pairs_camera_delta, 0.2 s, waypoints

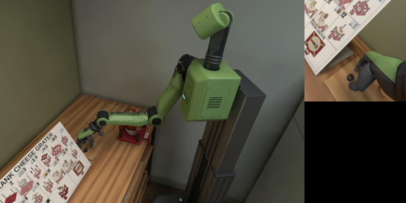R -383 259 1255, -8 83 56, -99 -2 -12, 24, tips 15 20 124, 16 74 126, 6 43 74, -10 40 66. Base. Camera 1849, 9 -83 -56

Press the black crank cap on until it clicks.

position x=-2 y=+6 z=+3 grip=-1 thumb thumb_x=+1 thumb_y=+0 thumb_z=+0 index index_x=+1 index_y=+0 index_z=+0 middle middle_x=+0 middle_y=+0 middle_z=+0 ring ring_x=+0 ring_y=+0 ring_z=+0
